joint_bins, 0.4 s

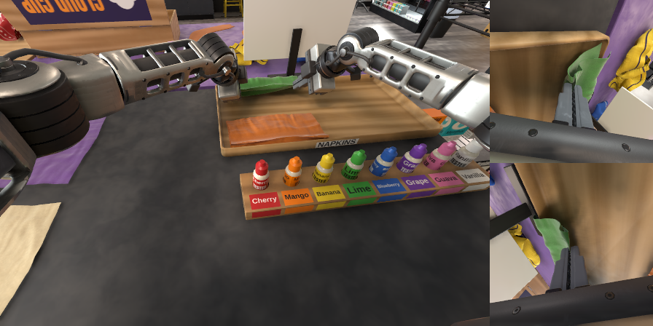R joints 76 42 -74 69 -105 48 -70, 685 -249 58, 66 26 -71, -73 0 -68, 2. L joints 88 -2 -97 48 -114 45 -34, 686 -65 56, 66 -26 -70, 73 -1 69, 2. Torso joints 294. Base. Head -8 48. Camera 118 -11 366, 66 -9 -74, -14 -99 0

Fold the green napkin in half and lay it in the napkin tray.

128 133 126 137 133 142 133 0 128 133 130 141 136 140 129 0 128 128 128 128 128 128
